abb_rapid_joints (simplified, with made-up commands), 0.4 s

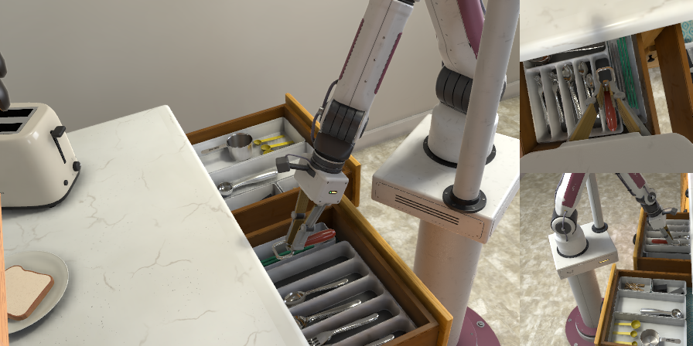R joints -73 22 129 -37 6 48, 178 464 128, 18 37 -91, 88 -48 -2, 14. Camera -291 1075 927, 52 -58 -62, -79 -61 -9
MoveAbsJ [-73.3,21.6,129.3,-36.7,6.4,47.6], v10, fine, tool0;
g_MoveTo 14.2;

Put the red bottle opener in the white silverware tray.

MoveAbsJ [-74.5,25.5,129.4,-74.6,4.3,86.9], v400, fine, tool0;
g_MoveTo 0.2;
